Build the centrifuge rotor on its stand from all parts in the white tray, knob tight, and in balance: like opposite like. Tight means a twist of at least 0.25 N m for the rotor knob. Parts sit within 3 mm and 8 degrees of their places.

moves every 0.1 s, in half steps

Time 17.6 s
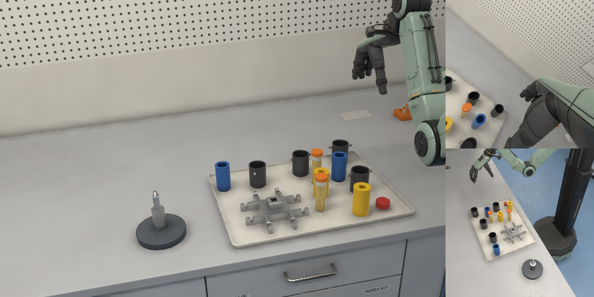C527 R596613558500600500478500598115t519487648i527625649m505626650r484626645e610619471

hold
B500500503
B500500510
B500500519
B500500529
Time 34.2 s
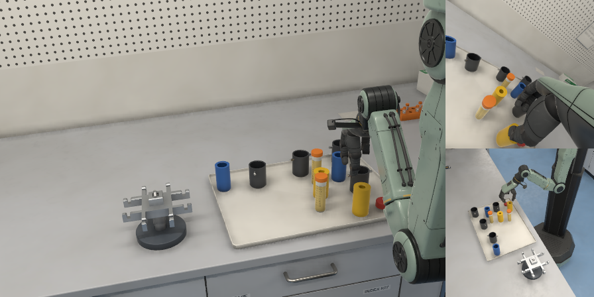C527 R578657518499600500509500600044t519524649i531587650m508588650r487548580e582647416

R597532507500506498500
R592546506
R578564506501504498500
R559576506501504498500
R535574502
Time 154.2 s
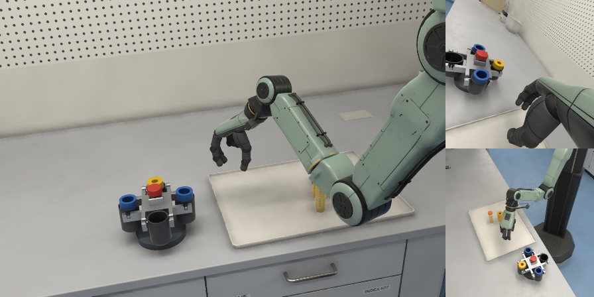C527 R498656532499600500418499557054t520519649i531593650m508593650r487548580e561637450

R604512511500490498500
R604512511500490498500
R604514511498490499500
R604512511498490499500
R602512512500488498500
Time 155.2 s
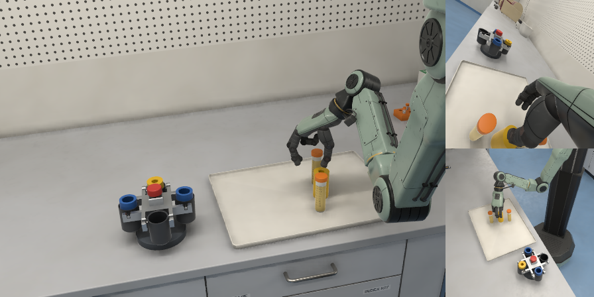C527 R554662538499600501408499539054t520519649i531593650m508593650r487548580e583639451

R559508506498494499500
R532504503
R509500502
hold
hold
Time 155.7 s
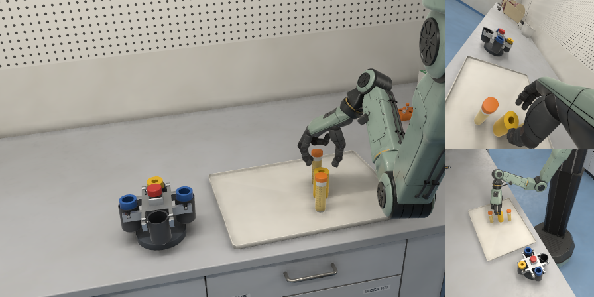C527 R560663539500600500407500538054t520519649i531593650m508593650r487548580e585638453

hold
hold
hold
R500518498
R500538498t500502500i500498500m500498500
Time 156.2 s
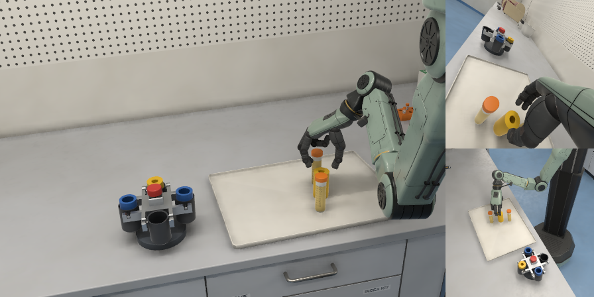C527 R560666539500600499407500538054t520519649i531593650m508593650r487548580e585639452

R500544498t500505500i500494500m500495500
R500538500t500505500m500495500
R500522500502500500500t500505500i500494500m500495500
Rt500504500i500494500m500495500
Rt500504500i500494500m500495500
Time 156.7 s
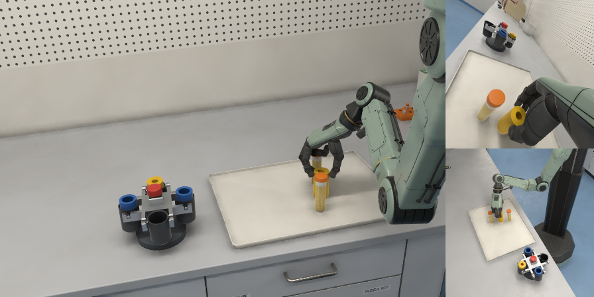C527 R560673539500600500407500538041t520525649i531584650m508585650r487548580e585640450

Rt500499500i500499500m500495500
Rt500504499i500497499m500498499
Rt501512498i499494498m500496498r500500497
Rt501520496i499490498m500493497r500500496
Rt501515497i499493498m500494498
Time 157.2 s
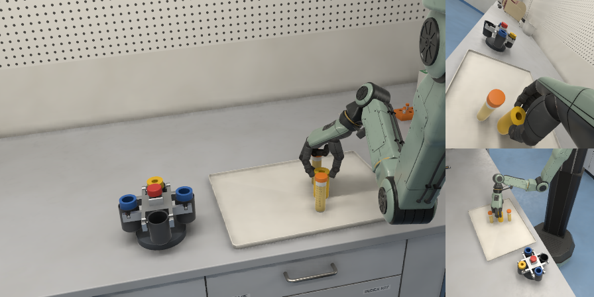C527 R560673539500600500407500538037t519526649i531582650m508584650r487549577e585640450

Rt501515497i499492498m500493498r500500497
Rt501515497r500500497
Rt501516497i499491498r500500497
Rr500500497
Rt502517497r500501497
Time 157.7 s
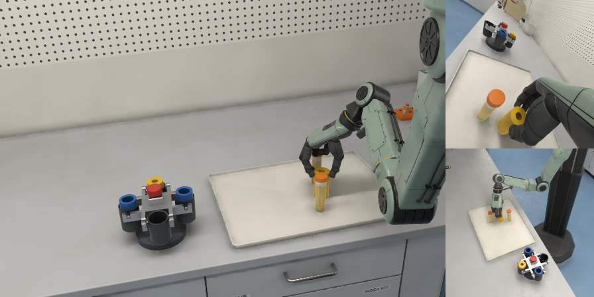C527 R560673539500600500407500538037t519526649i531582650m508584650r487549572e585640450

Rr500501497
Rt502518496i499491498m499492498r500501497
hold
Ri499490498r500501498
Rt502518496m500491497r500502499
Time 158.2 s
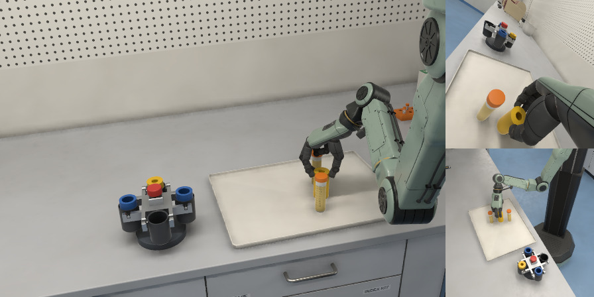C527 R560673539500600500407500538037t519527649i531582650m508584650r487550568e585640450

R500498500t502519496
R500476498502500501500
R500448498507500502500
R498422499513498501500
R493404498515496501500t503520495i498489497
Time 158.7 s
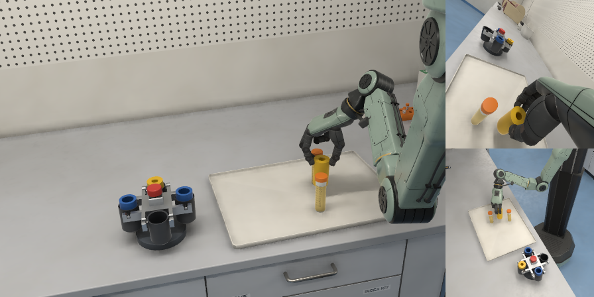C527 R559660539499600507407496537037t519527649i531582650m508584650r487552568e585640450

R485398498515496502500
R477400499515494502500
R461408501515488502500
R441418504515482502500
R421448505511476501500
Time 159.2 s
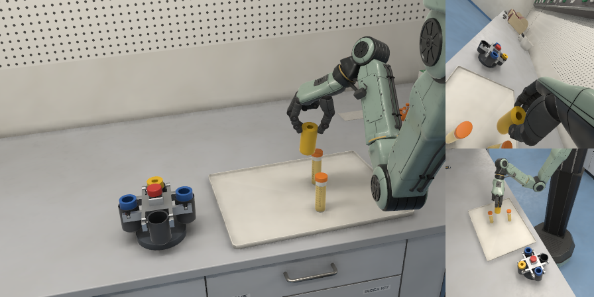C527 R551636540496598521404490527037t520527649i531582650m508583650r487552568e583636457

R404474505508472500500
R398492503506470499500
R395498501506468499500
R396496495506466499500
R398496488506466501500
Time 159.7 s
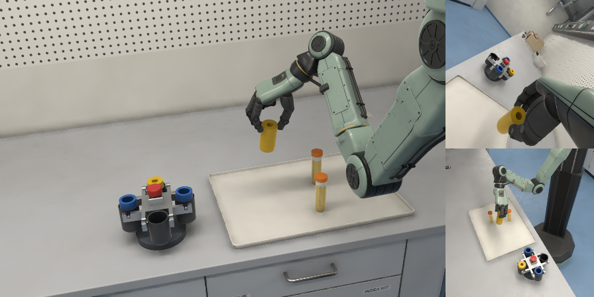C527 R520633540490596525401492494037t520527649i531582650m508583650r487552568e572631465

R399498482504466501500
R400498477504466499500
R402496471504464499500
R405496466502464500500
R406496459502464500500
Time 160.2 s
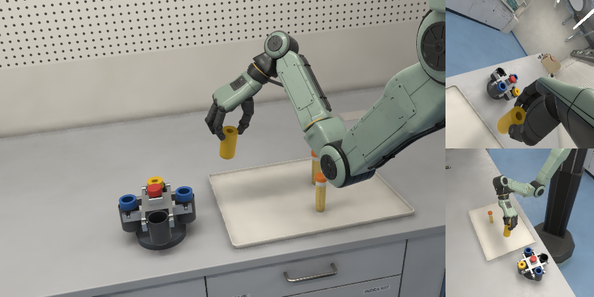C527 R492632532484596523408494462037t520527649i531582650m508583650r487552568e558626469

R408496453502466500500
R412496445500466498500
R415496441499466496500
R418496436499466496500
R424496432500466498500
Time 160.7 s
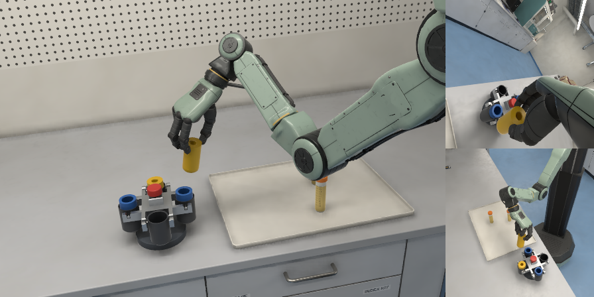C527 R468632516480597517425497434037t520527649i531582650m508583650r487552568e543619469

R428496427499466496500
R430496425499468496500
R433500422498470492500
R435506421498470490500
R446524433492474483500
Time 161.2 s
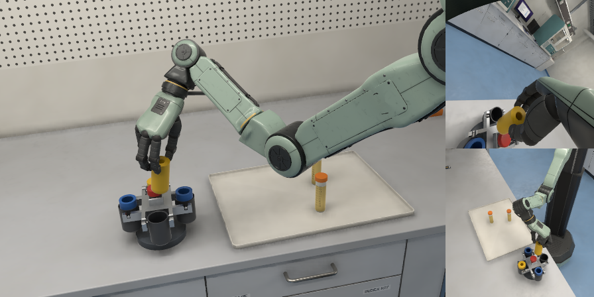C527 R451632496483598511446500416037t520527649i531582650m508583650r487552568e528613465

R457542451486482477500t501520495
R472546472486490479500
R487540489489496482500
R498524499493498489500
hold
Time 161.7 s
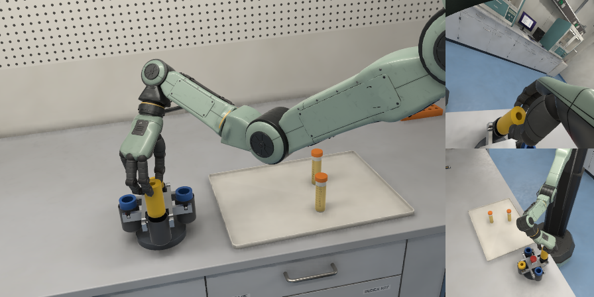C527 R445643489501600500455500411037t519527648i531582650m508584650r487552568e519604464

hold
hold
hold
hold
hold
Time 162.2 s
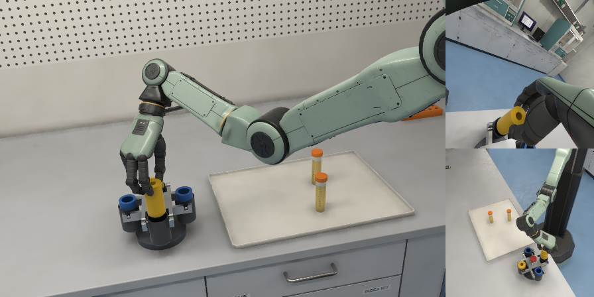C527 R445643489500600500455500411037t519527648i531582650m508584650r487552568e519604465

R500510498
R500522498
R501530498
R500532500
R500542502
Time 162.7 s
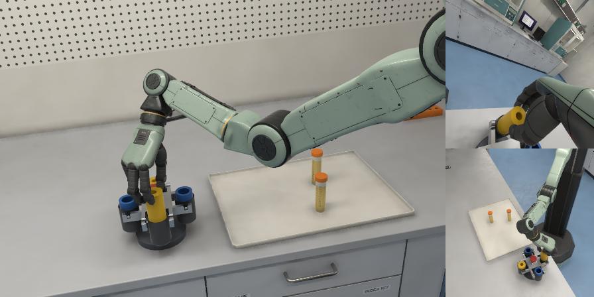C527 R445650488500600500455500411037t519527648i531582650m508584650r487552568e519606464

R500550502
R500552500
R500546500
R500536500
R500524500
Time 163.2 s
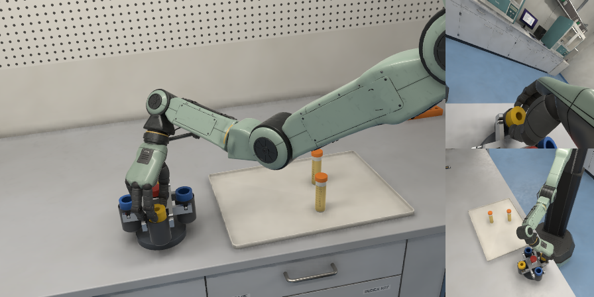C527 R445662489500600500455500411037t519527648i531582650m508584650r487552568e520607463

R500510500
hold
hold
hold
Rt502514497i499492498m500493498
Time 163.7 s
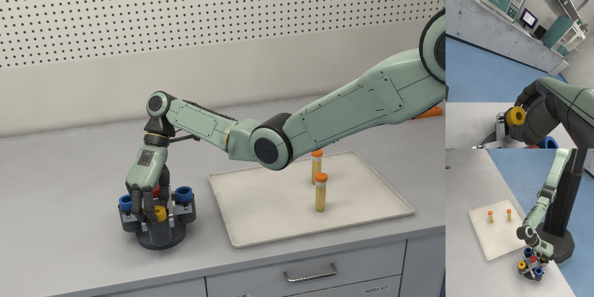C527 R445663489500600500455500411037t519527648i531582650m508584650r487552568e520607463

R500498500t500504499i500498499m500498499
R500496500t500499500i500501500m500501500
hold
R500494500i500501500m500501500
R502490501500502500500t500499500i500501500m500501500
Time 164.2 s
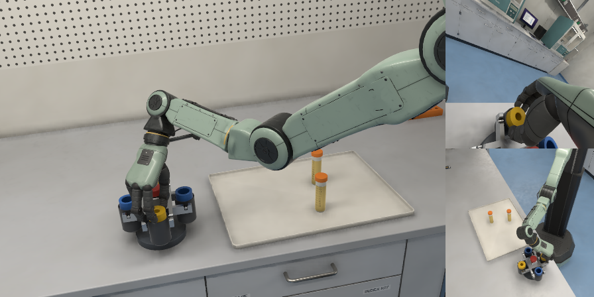C527 R445662489500600500455500411041t519525649i531584650m508585650r487552568e520607463

R510472506500504500500t500497500i500503500m500503500
R522456513500510500500t500498500r500499501
R549464531500522500500t500501500m500501500r500499502
R574482548500532500500r500498506
R586496555498536500500r500498507
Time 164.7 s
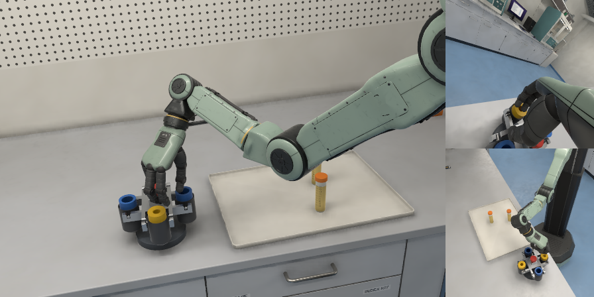C527 R457654497499600501438500421044t519524649i531587650m508588650r487550572e529614464

R588500557498538499500r500498508
R587502553500538498500
R586504549500538498500r500500504
R589504542500538498500
R590502540500538500500
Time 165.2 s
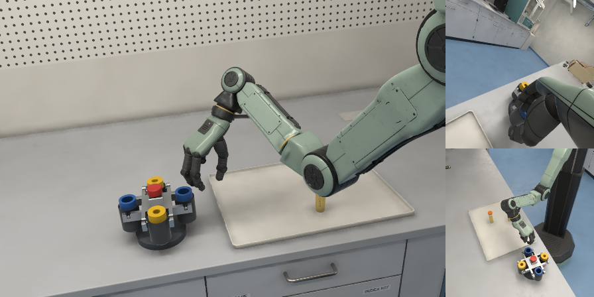C527 R479655509499600500416499446043t519525649i531587650m508587650r487549579e548626463

R591502535502538500500
R594502530501538498500
R593504525500536498500
R594504522500536498500
R595502520500538498500
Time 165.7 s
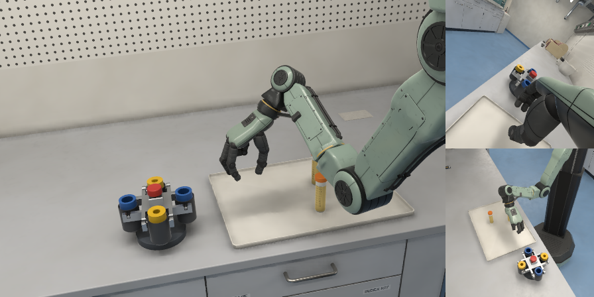C527 R507655518499600500402499483043t519525649i531587650m508587650r487549580e564635457

R597502517500538498500
R596502513500536498500
R596502511500536498500
R597502509500538498500
R598504507500538498500
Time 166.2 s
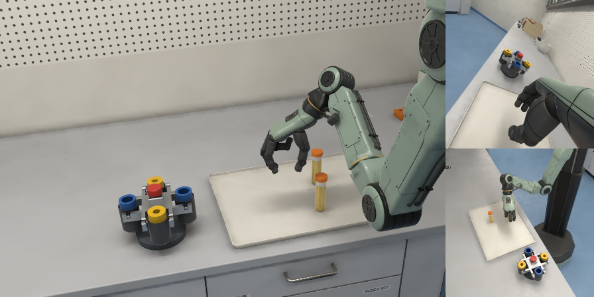C527 R532656521499600500401499515043t519525649i531587650m508587650r487549580e576640448

R598504505500536498500
R596502503500536498500
R581502501500530498500
R562502499501522498500
R533502500501512498500
